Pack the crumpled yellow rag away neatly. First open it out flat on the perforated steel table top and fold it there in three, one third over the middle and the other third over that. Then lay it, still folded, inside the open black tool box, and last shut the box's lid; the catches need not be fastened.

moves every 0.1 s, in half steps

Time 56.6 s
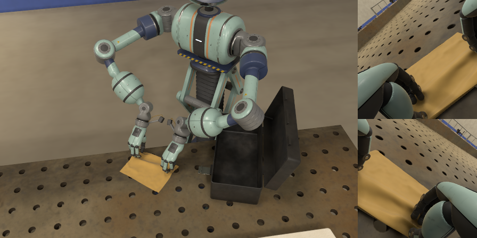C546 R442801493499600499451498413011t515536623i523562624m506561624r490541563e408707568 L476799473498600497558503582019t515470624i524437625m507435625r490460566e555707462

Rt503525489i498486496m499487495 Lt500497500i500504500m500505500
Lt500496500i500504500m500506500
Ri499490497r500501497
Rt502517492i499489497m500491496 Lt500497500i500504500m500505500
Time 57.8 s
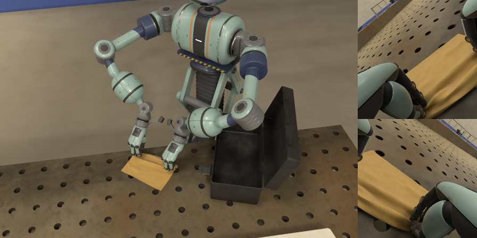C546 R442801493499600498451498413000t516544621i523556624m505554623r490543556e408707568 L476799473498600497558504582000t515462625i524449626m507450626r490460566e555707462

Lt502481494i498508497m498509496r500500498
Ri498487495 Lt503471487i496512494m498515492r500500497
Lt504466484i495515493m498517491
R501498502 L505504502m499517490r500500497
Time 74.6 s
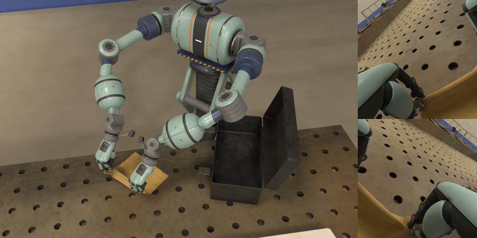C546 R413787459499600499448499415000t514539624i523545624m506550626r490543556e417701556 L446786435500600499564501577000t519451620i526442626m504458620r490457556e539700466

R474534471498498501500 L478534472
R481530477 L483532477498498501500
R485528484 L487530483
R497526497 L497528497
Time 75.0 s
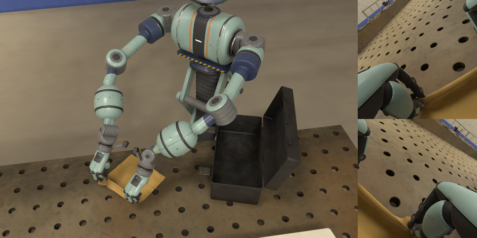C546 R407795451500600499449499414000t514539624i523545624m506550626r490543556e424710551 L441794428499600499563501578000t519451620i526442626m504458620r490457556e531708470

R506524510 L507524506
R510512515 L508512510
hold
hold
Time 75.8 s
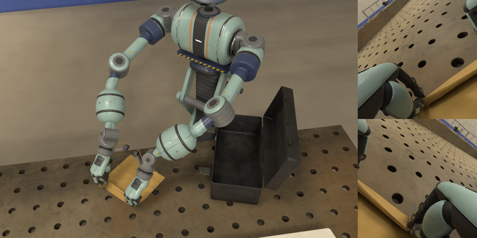C546 R407799452499600499449499414000t514539624i523545624m506550626r490543556e426713550 L441798428499600499563502578000t519451620i526442626m504458620r490457556e531711471

Rt503510495i500505501m500501497r500498504 Lt497502500i497504497m501489503r500501504
Rt502489500i502521502m501517500r500497507 Lt496521503i499490499m501475505r500501505
Rt502481501i503525502m501523501r500499506 Lt496528504i499487499m501471505r500503507
Rt500477501i502522500m500521500r500499506 Lt495532504i499486499m501472504r500502507
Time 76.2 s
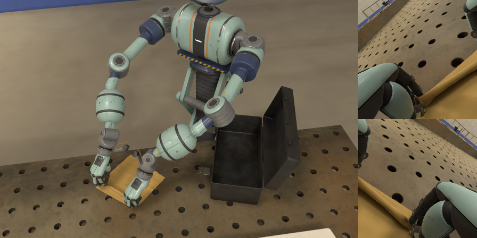C546 R407799452499600499449499414013t515533624i524560626m506563625r490540562e426713550 L441798428499600499563502578015t517465623i524434625m505438624r490459561e531711471

Rt500487501i500513499m500510500r500500505 Lt498516502i500492500m501488501r500501505
R506494510t500496500 Lt500505500i500498500m501497500
Lt500499500
R506494510500498500500
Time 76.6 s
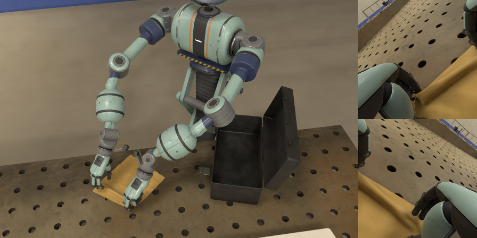C546 R407799452499600499449499414038t515520625i524572625m506573625r490540566e426713550 L441798428499600499563502578039t515480624i524427625m507426625r490460566e531711471

Lm500501500
hold
R509494512
hold
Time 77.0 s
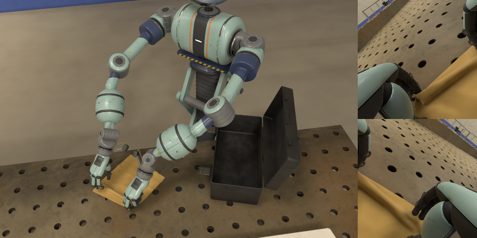C546 R407799452500600499449499414037t515521625i524573625m506573625r490540566e426713550 L441798428499600499563502578038t515479624i524427625m507427625r490460566e531711471

hold
hold
hold
hold
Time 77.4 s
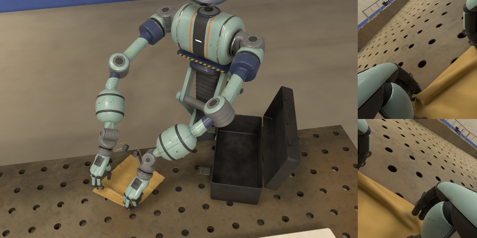C546 R407799452500600499449499414037t515521625i524573625m506573625r490540566e426713550 L441798428499600499563502578038t515479624i524427625m507427625r490460566e531711471

hold
R507492512
R507488512 L507492508e475510514
R506474510 L505476509
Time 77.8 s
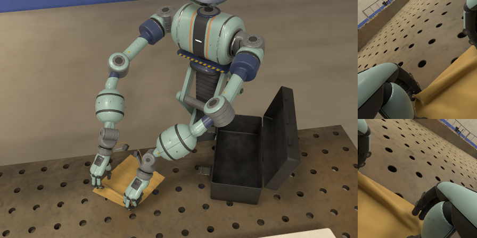C546 R407798452500600499449499414037t515521625i524573625m506573625r490540566e426712550 L441798428499600499563501578038t515479624i524427625m507427625r490460566e530710471

R505452509 L505450507
R509436512 L507438508
R513434517500502500500 L511436511
R519444527t500501500m500499500 L518444525501498497500t500499500
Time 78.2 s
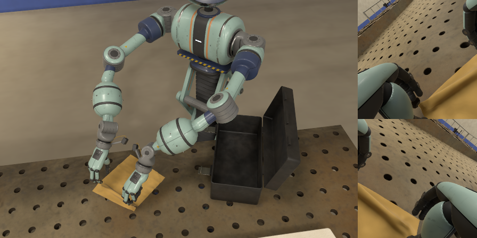C546 R408787452499600499449498414037t515521625i524573625m506573625r490540566e421704553 L442786429499600498563502578038t515479624i524427625m507427625r490460566e534702468

R532454544504504499500 L530454540503498497500t501495500i500502500m500502500r500500499e514472492
R541464557504506499500e482466515 L539464551504498499500t500499500i500500501m499500500r500500501e520472490
R548468563504506499500 L544470560504498499500t500495500i500502500m500503500r500500499e524478489
R551472566506506498500 L548472565505498496500t500502500i500499500m500499500r500500501
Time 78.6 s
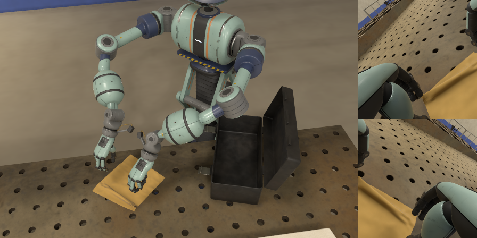C546 R415779463500600500446500416036t515521625i524573625m506572625r490540566e414693559 L449778439500600501562500579034t515477624i524428626m506428625r490460566e542693464

R550474569505506496500 L549472567505496496500
R551474571505506496500 L549474567505496496500i500499500m500499500e518482495
R551474571505508496500 L549474567e520478497
R540480553 L538478550503498497500
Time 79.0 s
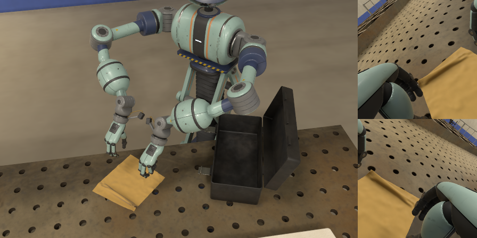C546 R426773477503600503441504419036t515522625i524573625m506572625r490540566e409686566 L459773453502600503560497580036t515478624i524427625m506428625r490460566e550686462

R522490528 L520490524
L507498508501500497500
L503502501
hold
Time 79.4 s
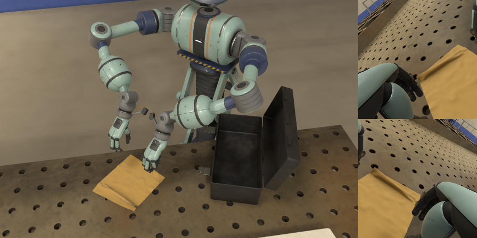C546 R428772480503600503441505420036t515522625i524573625m506572625r490540566e408685568 L462771455503600504559495580036t515478624i524428625m506428625r490460566e552685462

hold
L485516482498500501500t500499500i500502500m500501500
L465536460495502504500t500498500i500501500
L459546449493502505500t501489498i499506499m500505499r500500498
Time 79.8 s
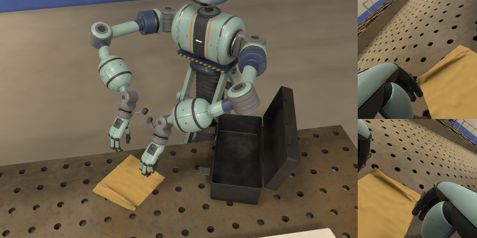C546 R428772480503600503441505419036t515522625i524573625m506572625r490540566e408685568 L458775451502600503560497580034t515478624i524429625m506428625r490460566e548689463

L458546447493502505500t500498500i500502500m500502500r500500499e444550515
L459542449493500505500t500493499i500504499m500503499
L462542452493500505500t499504501i501499500m500499501r500500501
L467542459493502505500
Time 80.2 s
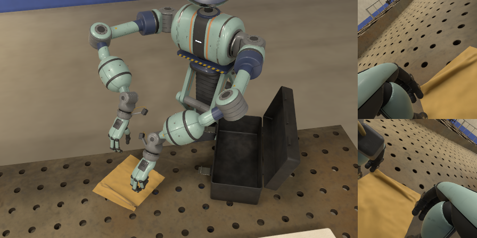C546 R428772480503600504441505419036t515522625i524573625m506572625r490540566e408685568 L448785439499600499560502580025t515472623i524432625m506431624r490460565e539698465

L474546467495502504500i500498501m500499501
L487550483
L499552498
L505544502e469544525
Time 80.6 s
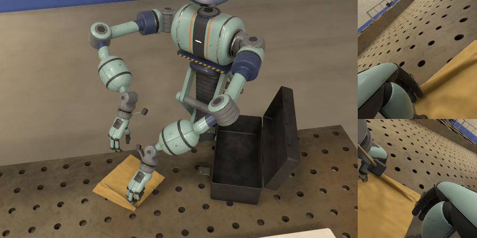C546 R428772480503600504441505419036t515522625i524573625m506572625r490540566e408685568 L444795434498600497561504579030t515476624i524430626m506430625r490460566e534708469

L506530504t500502500i500499500m500498500
L503512503t500506500i500495500m500495500
L506512504t501506500
L503512501t501507501
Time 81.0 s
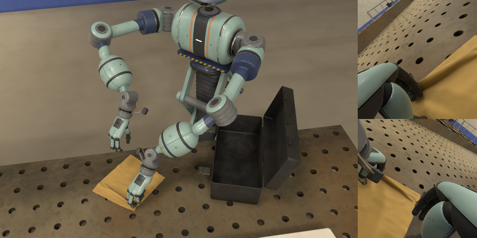C546 R428772481503600503441505419036t515522625i524573625m506572625r490540566e408685568 L443799433497600497561504579036t515478624i524427626m507427625r490460566e532709470

L503512501t501506501i500499500e483532517
L503512501t501508501i500497500m500497500e481536518
L505512502t502511501i500494500m500494500
L503512503499500498500t502510501
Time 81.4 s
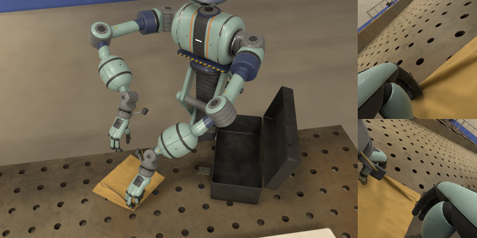C546 R428772480503600503441505419036t515522625i524573625m506572625r490540566e408685568 L442799432497600497561504579045t515483624i524423626m507423625r490460566e532711470

L503512503t501507501i500499500m500499500
L504512505500500500500t501509500i500498500m500498500
L504512505t502512500i500495500m500494500
L503512503500500500500t502514499i500493500m500491500
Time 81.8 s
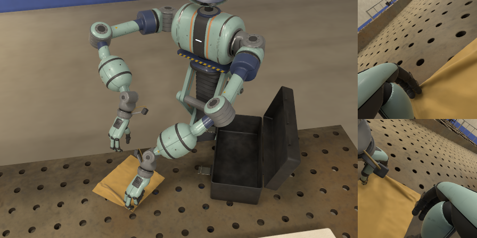C546 R428772480503600504441505419036t515522625i524573625m506572625r490540566e408685568 L441799431498600497561503579054t514488624i524420626m507420625r490460566e531711471

L503512503t502509500i500498500m500495500
L506512504t502510499i500497500m499494500
L506510504500500500500t502512499i500492500m499490500
L504510505t502514499i500487500m499486500
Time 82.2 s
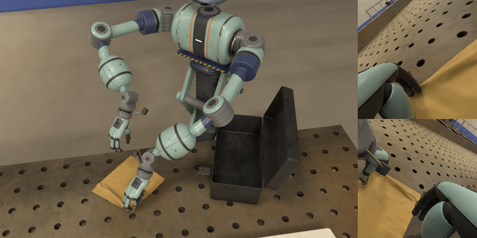C546 R428772480503600504441505419036t515522625i524573625m506572625r490540566e408685568 L441799430498600498561503579064t515494624i523417626m506415625r490460566e530712472

L504510505t502510499i500491499m500491500
L504510505t502512499i501488499m500489500
L504510505t501513498i501486498
L504508505t501514498i501487498m500497500
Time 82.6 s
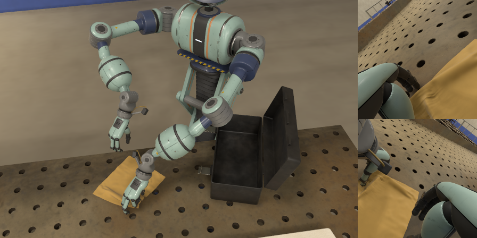C546 R428772480503600504441505419036t515522625i524573625m506572625r490540566e408685568 L440799429498600498561503579088t516506623i524404625m506403625r490460566e529713473

L503506503500500500500t500507499i500498500m500501500
L505504502t500506499i500500501m501498501
L506504504t500504499i499502502m501493501
L506504504t500502499i500499501m501490501
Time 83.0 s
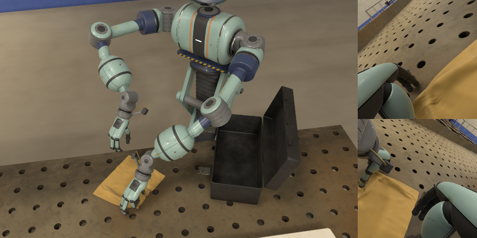C546 R428772480503600504441505419036t515522625i524573625m506572625r490540566e408685568 L439800428498600498561503579096t516516621i524400625m506403625r490460566e528713473

L504500505t500498500i500498500m500491500
L504484505t499495502m500493501
L504462505t499489504i500502500m500501500
R501500502 L508446510t499486503i500506500m500508500
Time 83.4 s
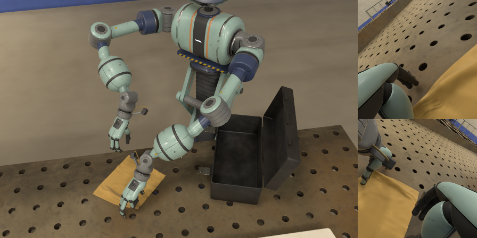C546 R428772480503600504441505419036t515522625i524573625m506572625r490540566e408685568 L438797427498600498561503579096t515512623i524398625m507394626r490460566e528712473

R500502500 L515444518501500497500t500485502i500509500m500511500
R499508498500502500500 L527452530t500488500i500510500m500511500e513474489
R499512496 L536462544504500499500t500490500i500510500m500511500e522470485
R496514495501502502500 L542470553t500491500i500511500m500511500e524478484
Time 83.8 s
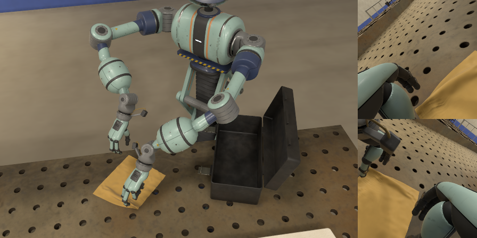C546 R427774479503600504440505420036t515522625i524573625m506572625r490540566e409686567 L443787432499600499561502579071t515495625i524411626m507408625r490460566e535702467

R494514496499502503500 L544474554503500497500t500490500i500511500m500511500e525480488
R496514495498502501500 L545476556505502496500t500489500i500511500m500511500e522484490
R495514493498504501500 L545474556505502496500t500490500i500510500m500511500e524484491
R495516493 L547478555t500492500i500505500m500505500e522484491
